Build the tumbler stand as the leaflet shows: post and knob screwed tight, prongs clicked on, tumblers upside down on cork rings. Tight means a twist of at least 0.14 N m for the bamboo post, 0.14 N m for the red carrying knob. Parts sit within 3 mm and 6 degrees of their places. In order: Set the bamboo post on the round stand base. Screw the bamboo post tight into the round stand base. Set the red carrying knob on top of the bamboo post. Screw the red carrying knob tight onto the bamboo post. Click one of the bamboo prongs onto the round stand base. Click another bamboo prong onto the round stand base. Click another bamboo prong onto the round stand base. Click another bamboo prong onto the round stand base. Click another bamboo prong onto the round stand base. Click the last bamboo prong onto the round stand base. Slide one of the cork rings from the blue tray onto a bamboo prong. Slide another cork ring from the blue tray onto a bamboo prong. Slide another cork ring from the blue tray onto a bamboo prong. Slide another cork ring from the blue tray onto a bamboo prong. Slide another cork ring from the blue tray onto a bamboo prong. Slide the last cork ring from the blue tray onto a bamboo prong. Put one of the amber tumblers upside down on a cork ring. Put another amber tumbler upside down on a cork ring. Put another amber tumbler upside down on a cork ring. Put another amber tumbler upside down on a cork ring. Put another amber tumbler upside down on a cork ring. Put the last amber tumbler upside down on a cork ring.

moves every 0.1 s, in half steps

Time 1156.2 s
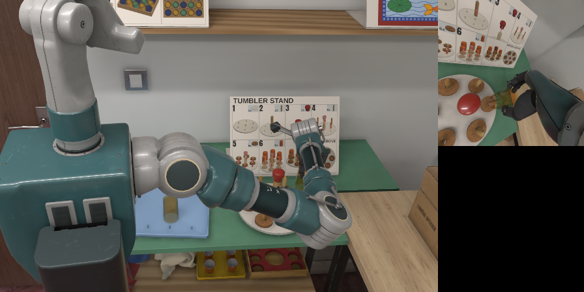C535 R574700512500600500556500583039t515519624i524574625m506573625r490543556l478542551e557656408

Rt502516497
R495496498
hold
hold
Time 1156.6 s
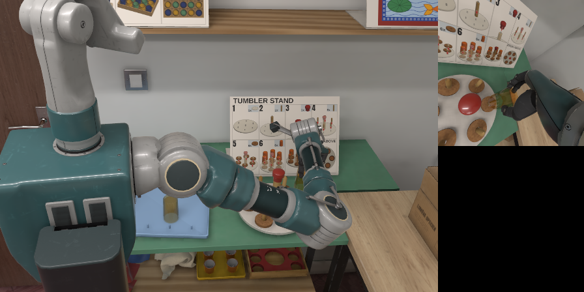C535 R574700512500600500556500583039t516519624i524574625m506573625r490543556l478542551e557656408

hold
R499514498
R499534498
R499550496
R499556496
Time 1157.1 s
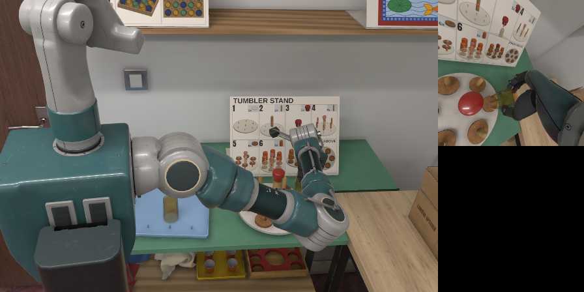C535 R574706512500600499556500583039t516519624i524574625m506573625r490543556l478542551e556659408

R499556496
R497550497
R497536497
R497524499
